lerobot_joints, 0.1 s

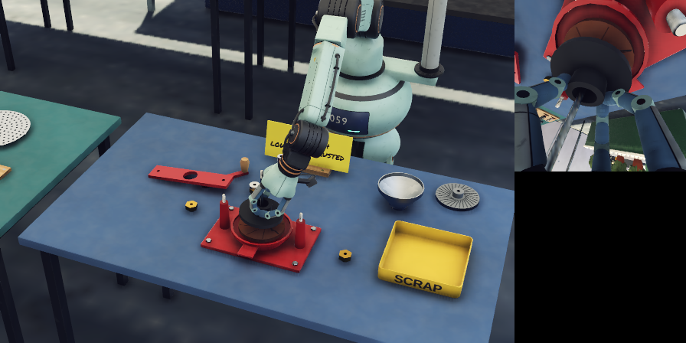R joints -4 56 65 -33 55 11, 648 -60 896, 7 -44 -90, 98 22 -3, 29, tips 0 -49 146, 4 7 142, -6 8 144. Torso joints 308. Base. Camera 2041 475 2047, -77 -30 -57, -36 93 0
{"j1.pos": -4.4, "j2.pos": 56.3, "j3.pos": 65.5, "j4.pos": -32.9, "j5.pos": 55.4, "j6.pos": 11.0, "grip.pos": 20, "thumb_x.pos": 0.0, "thumb_y.pos": -49.3, "thumb_z.pos": 146.3, "index_x.pos": 4.0, "index_y.pos": 7.4, "index_z.pos": 142.2, "middle_x.pos": -6.4, "middle_y.pos": 7.6, "middle_z.pos": 143.5, "t1.pos": 308.0, "forward.pos": 0.0, "left.pos": 0.0, "turn_left.pos": 0.0}

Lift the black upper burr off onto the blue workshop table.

{"j1.pos": -4.6, "j2.pos": 51.8, "j3.pos": 65.5, "j4.pos": -31.4, "j5.pos": 59.6, "j6.pos": 8.2, "grip.pos": 10, "thumb_x.pos": 0.0, "thumb_y.pos": -12.2, "thumb_z.pos": 135.3, "index_x.pos": -16.8, "index_y.pos": -13.9, "index_z.pos": 120.5, "middle_x.pos": 20.4, "middle_y.pos": -12.0, "middle_z.pos": 117.7, "t1.pos": 308.3, "forward.pos": -0.1, "left.pos": 0.0, "turn_left.pos": 0.0}
